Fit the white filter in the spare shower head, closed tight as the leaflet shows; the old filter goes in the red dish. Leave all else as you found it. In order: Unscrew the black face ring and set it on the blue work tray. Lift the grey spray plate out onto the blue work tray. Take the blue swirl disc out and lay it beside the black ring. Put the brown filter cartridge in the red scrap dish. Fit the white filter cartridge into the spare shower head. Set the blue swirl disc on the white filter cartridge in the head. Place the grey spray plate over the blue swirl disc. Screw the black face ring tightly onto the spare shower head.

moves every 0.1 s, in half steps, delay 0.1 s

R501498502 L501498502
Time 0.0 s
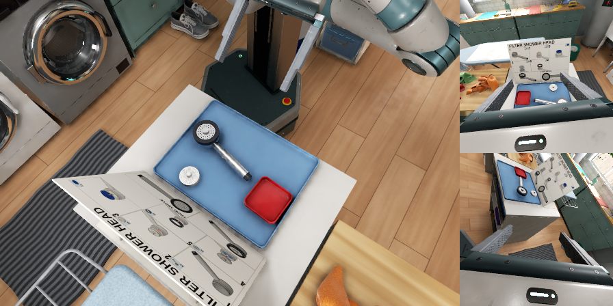C565 R417641442513558420420458457128e359656539 L505613345455554429415497552128e601623370

B499503501
B497512504
R501498502 B493525509
B489538513
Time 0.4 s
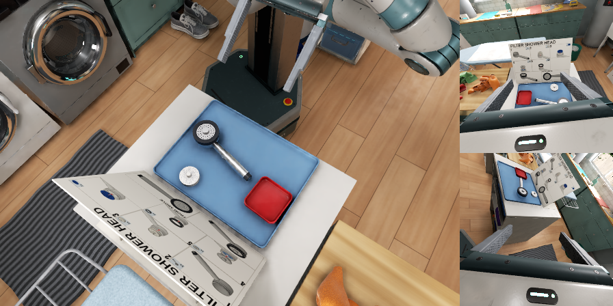C565 R420641439514558420420459456128e362656534 L510612343456555428414498551128e607623368

B486548516
B483556519
B482562521
L501498502 B481564522
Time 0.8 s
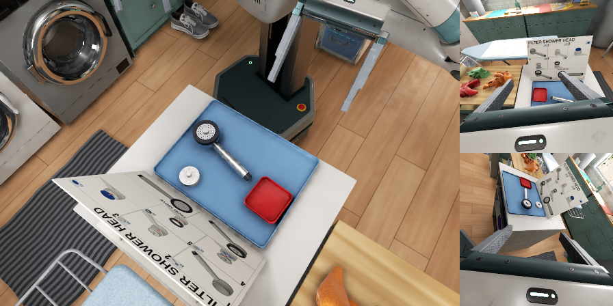C565 R444641420518558421423458452128e380656513 L538613328460555426411498546128e633623359

B481564522
B482561522
B484556520
B486548517
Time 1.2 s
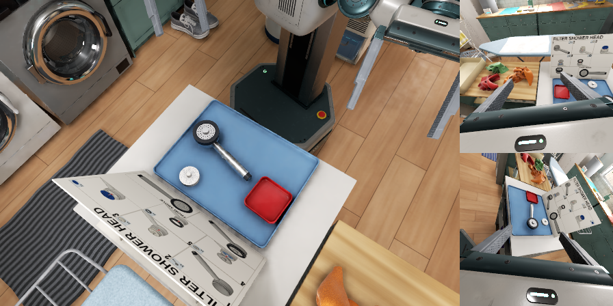C565 R471641400523558422426458447128e401656489 L571613314464555424409497541128e663623351

B489538513
B492526509
B496513505
hold
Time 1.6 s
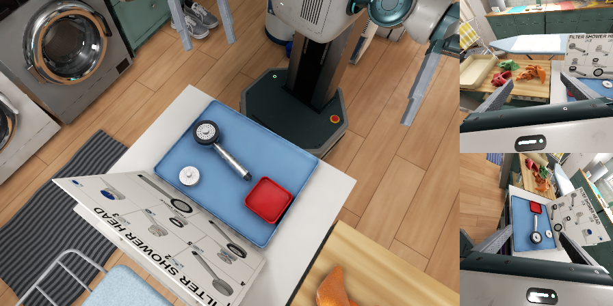C565 R484641391525558423428458445128e412656479 L587613309466555423408497539128e678622349

hold
hold
hold
hold
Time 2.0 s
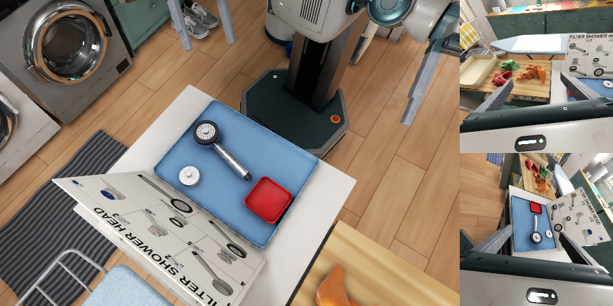C565 R483641392525558423427458445128e412656478 L586613309467555423408498538128e678623348

hold
hold
R495508488514516483500 L475508509504512493500
R492520471530532468500 L450520513509526488500
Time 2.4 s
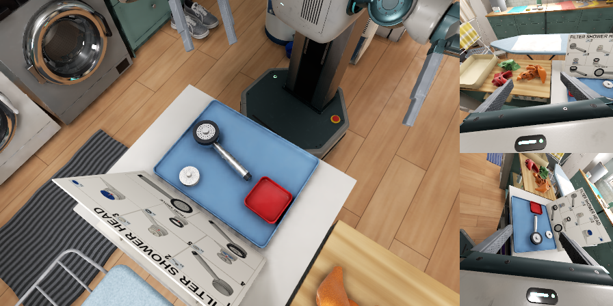C565 R484641391525559423426460446128e412656478 L585613309466555424408498540128e678623348

R492530457546548455500 L415538519515546479500
R489534450551556450500 L389548525519562474460
R487534450553564451500 L371554531521574472460
R487534452552568453500 L364556536520582476460
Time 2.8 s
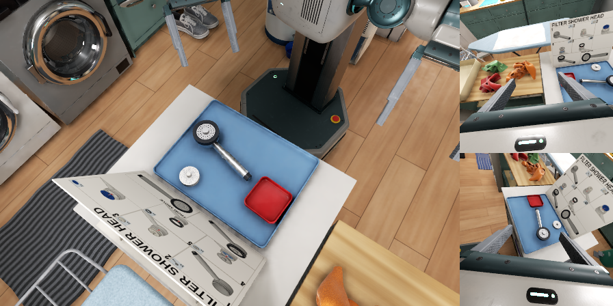C565 R482647383522572434407496465128e415652467 L570621312455568442424505565088e677609352

R487534452551572457500 L362554537519586482472
R489536452550574461500e522450442 L364554536515586487500
R489536452548576464500e520446449 L367552534514586493500
R488536456546576470500e517428461 L368550537513586497500e410444454
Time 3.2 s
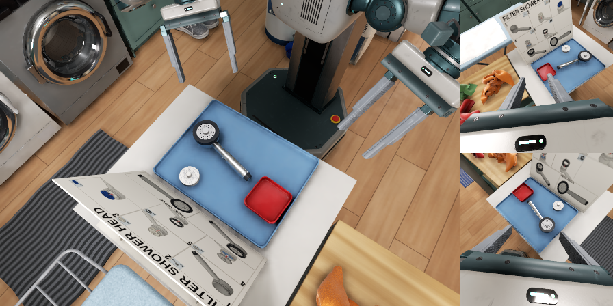C565 R480653375516585450403524508128e419645456 L547630317443578474463503593060e668597348

R487538460543580473500e523440456 L368550537512586503500e398442451
R489540460543582475500e525438455 L370550537511586507500e383446446
R488546464542586479500e529446454 L375558534511586513500e375470436
R488550464541586483500e534452451 L383570534510586519500e369498428
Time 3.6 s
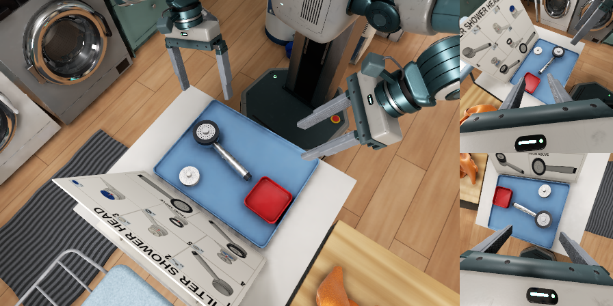C565 R478660368511594467423529557128e423635449 L526639323438578510511496599060e650588340

R489552469540588489500e536446451 L398586529511586525500e372530423
R490554473539588493500e541458448 L417600530511584531500e375552421
R491554475538590497500e544464445 L434610528514582536500e376570423
R493554478535588500500e548464446 L445616526514576538500e371580428
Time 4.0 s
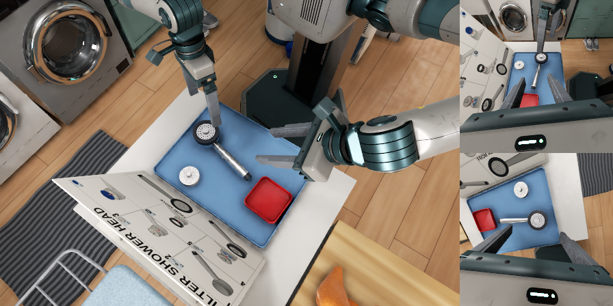C565 R476669362505599487463514592128e430627440 L511655327441568544556495582060e629593328

R492550480528574503500e542474452 L446620520512556529500e380578441
R492544482519554505500 L447620516e400574454
R495530488509530504500 L454608514502510509500e425560468
R497518493503514503500 L462588512
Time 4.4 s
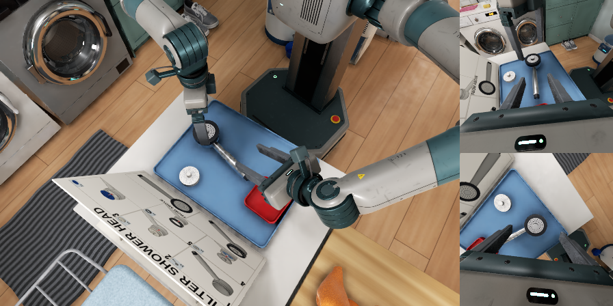C565 R475677358501600500498500600128e436624433 L503675329447558562575499566060e612605320

L478554507
L489526504
hold
L500500502500500500500
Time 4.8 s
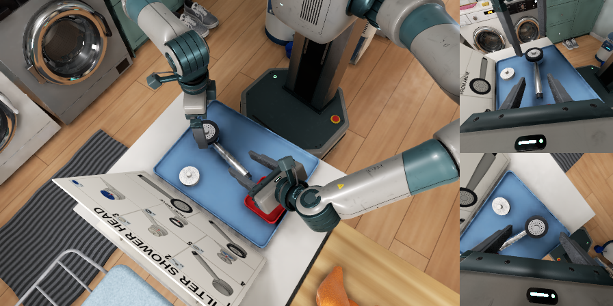C565 R475679358500600500500500600128e436624433 L500682330446557562575500566060e609608318

hold
hold
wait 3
R501496504 L501494506
R501496506
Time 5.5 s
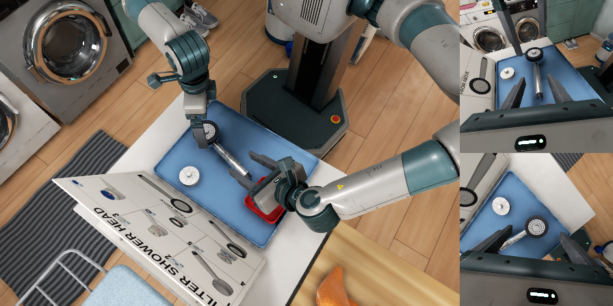C565 R475679358500600500499500600128e436624433 L500682330446557562575500566060e609608318

hold
hold
hold
R500514502500500500467 L494514509
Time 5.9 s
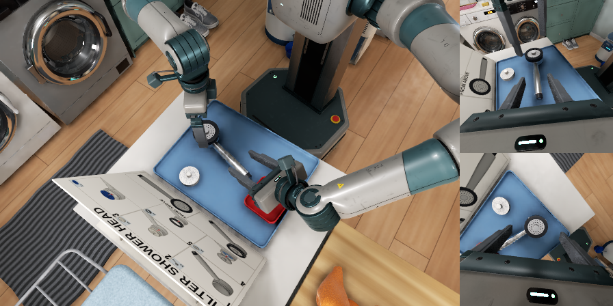C565 R475678358500600500499500600128e436624433 L500682330446557562575500566060e609608318

R499532504 L486532517
R499554504 L479556526498500500500
R497564503 L477568527498500500488
R499558504 L482562523
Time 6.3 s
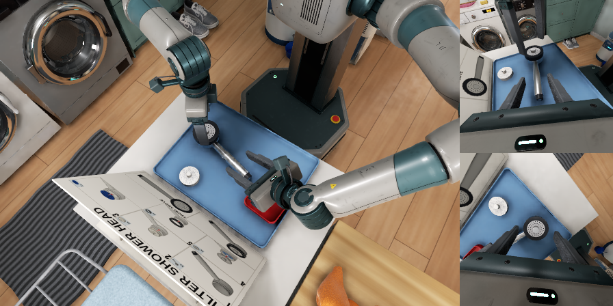C565 R475685358500600500499500600095e435628433 L497689333446558562575500566051e605611317

R499542504 L489546514e470518495
R501522504 L494524507e478504499
L499510506e484498500
Le494504499
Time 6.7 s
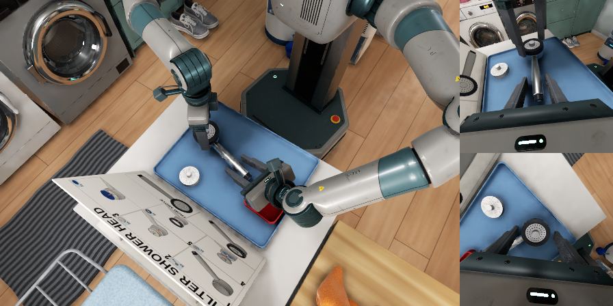C565 R475691359500600500499500600095e435632433 L495695335446558561575500566048e602613317

R500498502500500500460 L501498502500500500460
R500498502500500500460 L501498502500500500460
R500498502500500500460 L500498502500500500467
R500498502498500500490 L500498502
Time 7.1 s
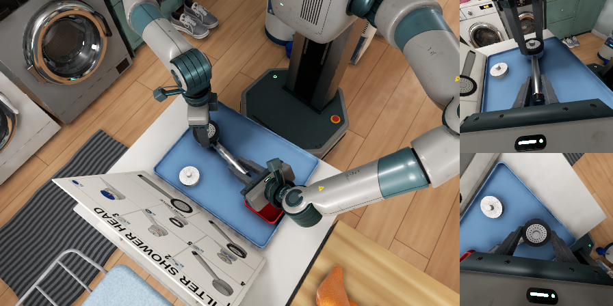C565 R475691359500600500499500600075e435632433 L496695335446558561575500566026e602613316

R500498502500500500490
R500498502500500500490
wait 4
R500498502498454500500
R500498502498408500500
R501498502498368500500
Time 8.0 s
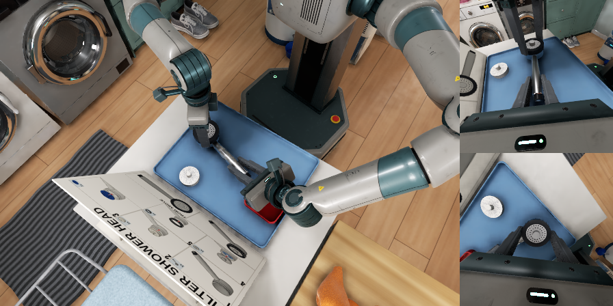C565 R475691359500600500488500599075e435632433 L496695335446558561575500566026e602613316

R501498502500358500500
R501498502500354500500
R501498502498354500500
R501498502498354500500
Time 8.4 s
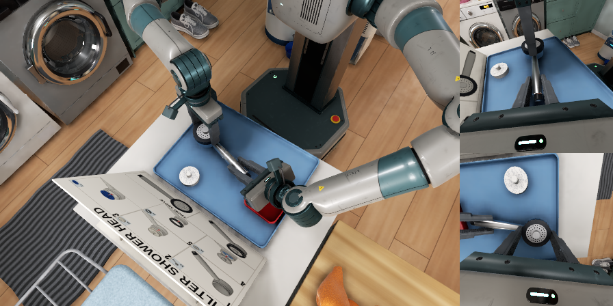C565 R475691358500600500420500561075e435633433 L496695335446558561575500566026e602613316

R501498502498354500500
R501498502498354500500
R501498502498354500500
R501498502498352500500
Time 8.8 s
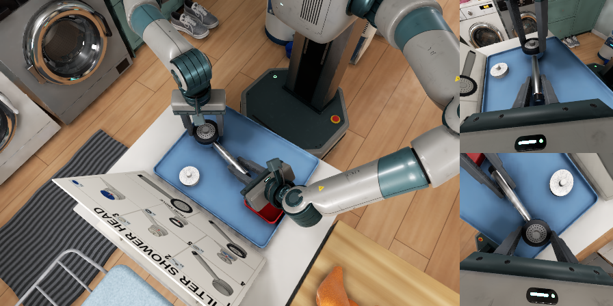C565 R475691358500600500402500482075e435633433 L496695335446558561575500566026e602613316

R501498502500352500500
R501498502500354500500
R501498502500354500500
R501498502500354500500
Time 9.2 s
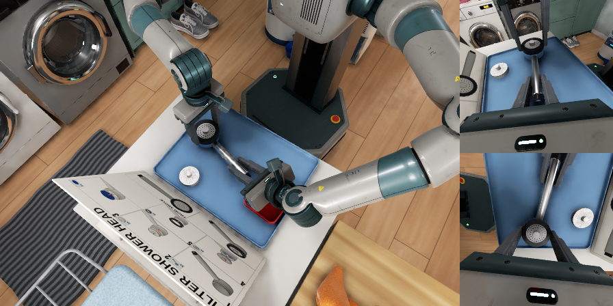C565 R475691359500600500448500415075e435634433 L496695335446558562575500566026e602613316

R501498502498354500500
R500498502498354500500
R500498502498354500500
R500498502498352500500
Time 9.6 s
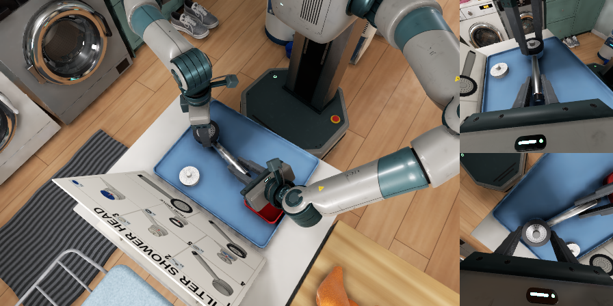C565 R475691359500600500528500404075e435634433 L496695335446558562575500566026e602613316

R500496502498354500500
R500498502498354500500
R500498502498362500500
R501498502498400500500
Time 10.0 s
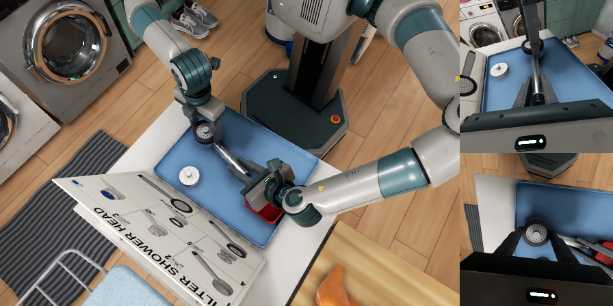C565 R475691359500600500590500456075e435634433 L496695335446558562575500566026e602613316

R501498502498444500500
hold
hold
hold
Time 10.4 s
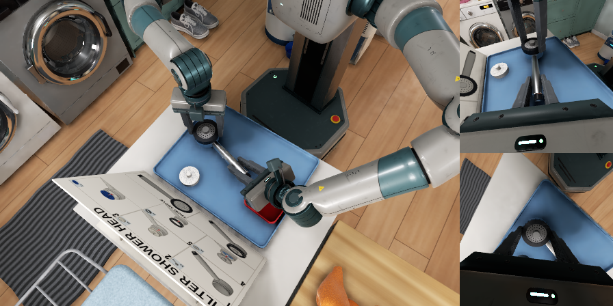C565 R475691359500600500599500489075e435634433 L496695335446558562575500566026e602613316

hold
R501498502500500500513
hold
hold
hold
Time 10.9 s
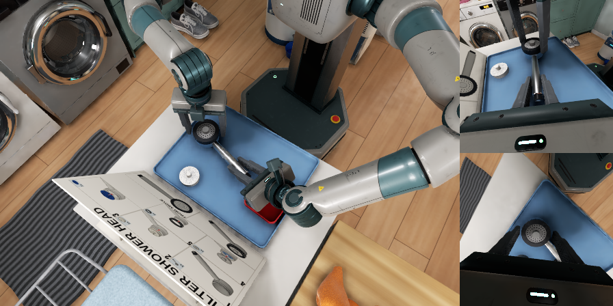C565 R475691359500600500599500489088e435634433 L496695335446558562575500566026e602613316

R499498504498526500500
R500498502498570500500
R500498502500612500500
R500498502500636498500
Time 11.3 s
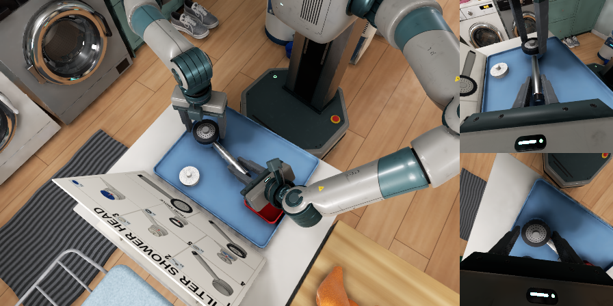C565 R475691359500600500592500460088e435634433 L496695335446558562575500566026e602613316

R500498502500642498500
R499498504500644500500
R499500504500646500500
R500498502500646500500
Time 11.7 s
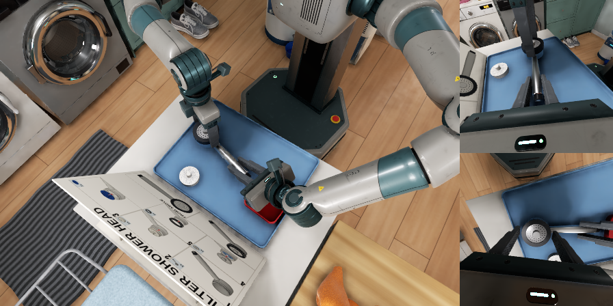C565 R475691359500600500533500406088e435634433 L496695335446558562575500566026e602613316

R500500502500646500500
R500498502500646500500
R501500502500646500500
R501498502500646500500
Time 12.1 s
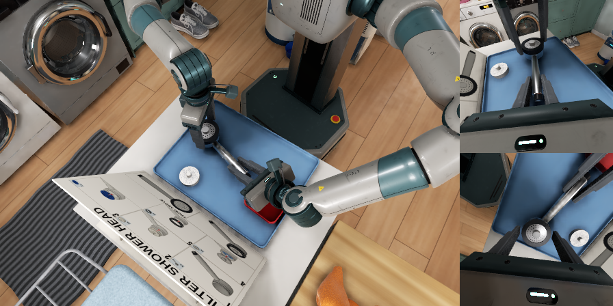C565 R475691359500600500452500412088e435633433 L496695335446558562575500566026e602613316

R501498504500646500500
R499498504498646500500
R499498504498646500500
R500498502500646500500
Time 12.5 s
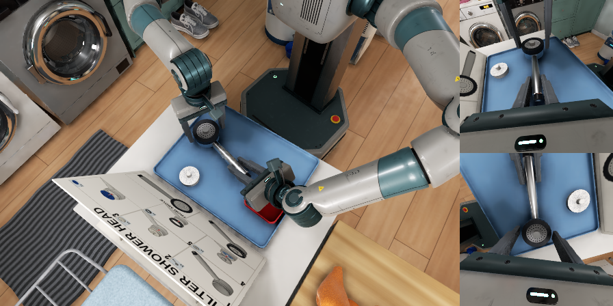C565 R475691359500600500403500476088e435633433 L496695335446558562575500566026e602613316

R500498502500646500500
R500498502500648500500
R500498502500646500500
R500498502500646500500
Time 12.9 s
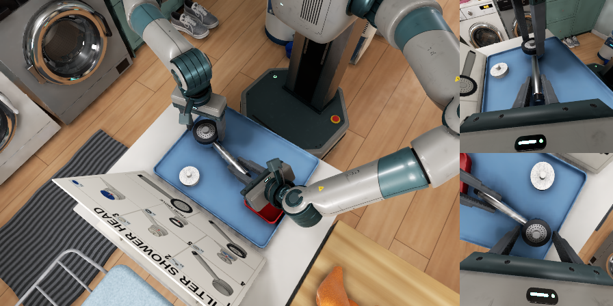C565 R475691359500600500417500556088e435632433 L496695335446558562575500566026e602613316

R501498502500622500500
R501498502500578500500
hold
hold
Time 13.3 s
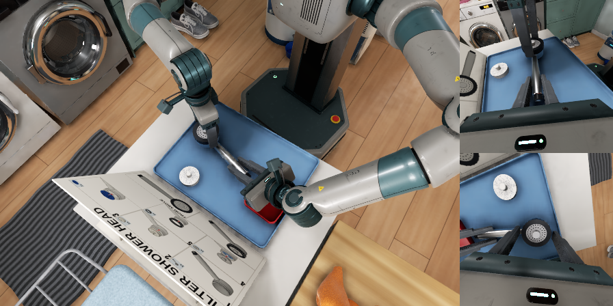C565 R475691359500600500458500591088e435632433 L496695335446558562575500566026e602613316

R500498502500502500460
R500498502500500500460
R500498502498500500460
R500498502498500500490
R500498502498474500490
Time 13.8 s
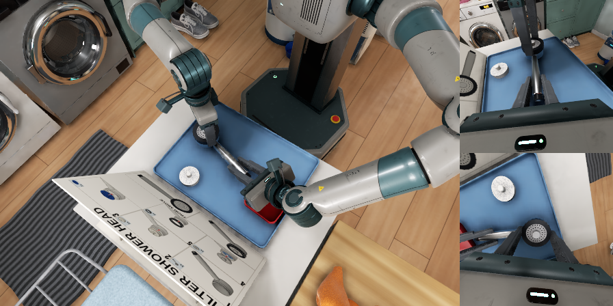C565 R475691359500600500459500591074e435632433 L496695335446558561575500566026e602613316

R500498502500430500490
R500498502498388500500
R500498502498364500500
R501498502498356500500
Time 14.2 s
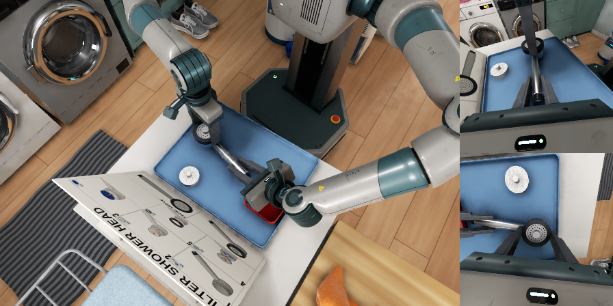C565 R475691359500600500420500560074e435632433 L496695335446558561575500566026e602613316

R501498502498354500500
R501498502498354500500
R501498502498354500500
R501498502498354500500
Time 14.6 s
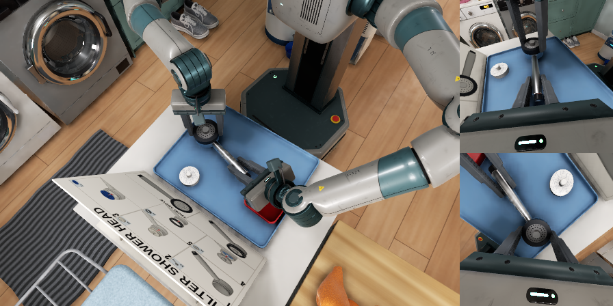C565 R475691359500600500402500482074e435633433 L496695335446558561575500566026e602613316

R501498502498354500500
R501498502498354500500
R501498502498354500500
R501498502500352500500
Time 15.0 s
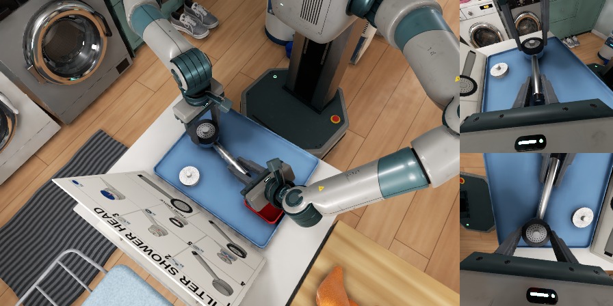C565 R475691359500600500448500415074e435633433 L496695335446558561575500566026e602613316

R501498502500352498500
R501498502500354498500
R501498502500354498500
R501498502498354500500
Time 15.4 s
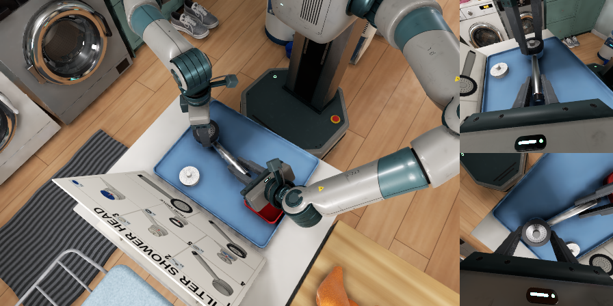C565 R475691358500600500528500404074e435634433 L496695335446558562575500566026e602613316

R501498502498354500500
R501498502500354500500
R501498502500354500500
R501498504500378500500
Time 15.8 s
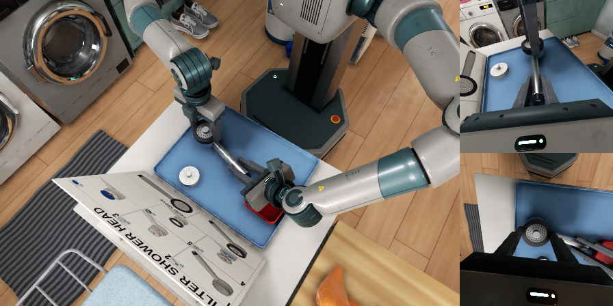C565 R475691358500600500590500456074e435634433 L496695335446558562575500566026e602613316

R501498504500422500500
hold
hold
hold
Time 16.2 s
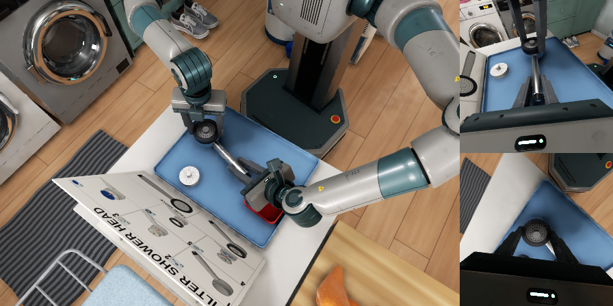C565 R475691358500600500599500489074e435634433 L496695335446558562575500566026e602613316

hold
R500498502500500498514
hold
R500498502
hold
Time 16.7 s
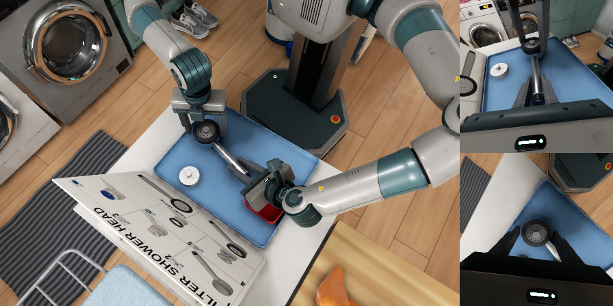C565 R475691358501600500599500490088e435634433 L496695335446558562575500566026e602613316

R499498504500508500500
R499498504500548500500
R499498504500592500500
R500498502500628500500
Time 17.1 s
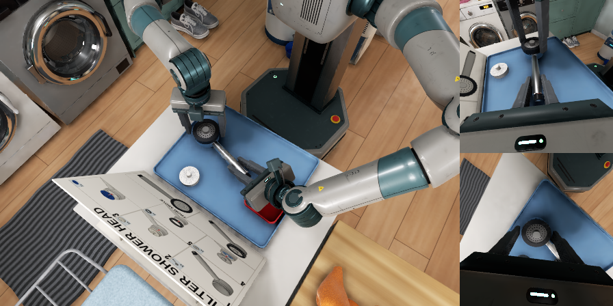C565 R475691359501600500597499477088e435634433 L496695335446558562575500566026e602613316

R501498502500642500500
R501498502500646500500
R501498502500646500500
R500498502500646500500
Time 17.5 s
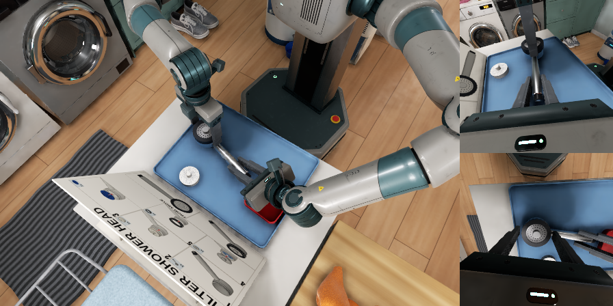C565 R475691359500600500552500414088e435634433 L496695335446558562575500566026e602613316

R500498502500646500500
R499498504500646500500
R499498504500646500500
R499498504500646498500
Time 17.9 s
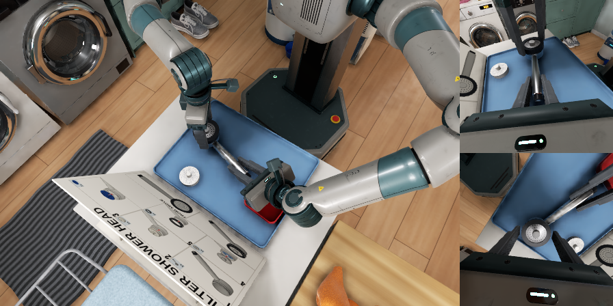C565 R475691359500600500471500404088e435633433 L496695335446558562575500566026e602613316

R500498502500646498500
R500498502500646500500
R501498502500646500500
R501498502500646500500
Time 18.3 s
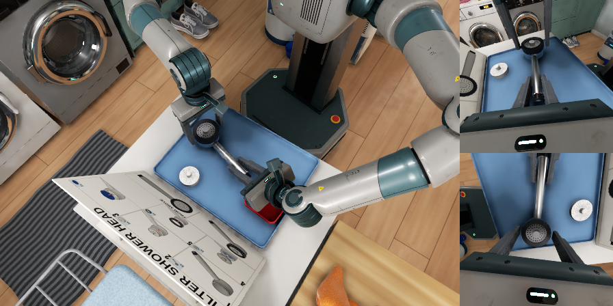C565 R475691359500600500410500457088e435633433 L496695335446558562575500566026e602613316

R501498502500646500500
R499498504500646500500
R500498502500646500500
R500498502500646500500
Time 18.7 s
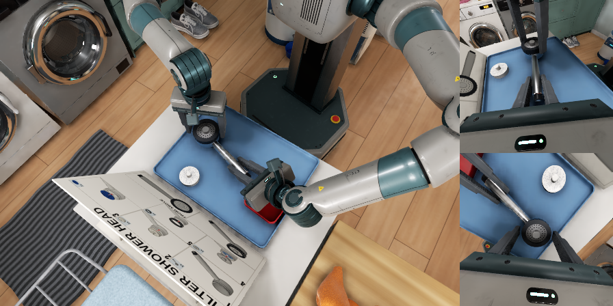C565 R475691359500600500407500538088e435632433 L496695335446558562575500566026e602613316

R500498502500638500500
R500498502500600500500
hold
R501498504500520500500
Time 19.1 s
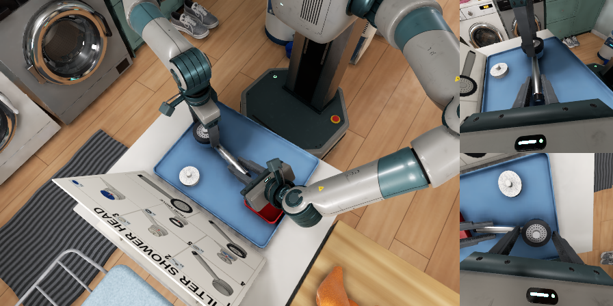C565 R475691358500600500455500589088e435631433 L496695335446558562575500566026e602613316

R501498504500504500460
R501498504500500500460
R500498502500500500460
R500498502500500500490
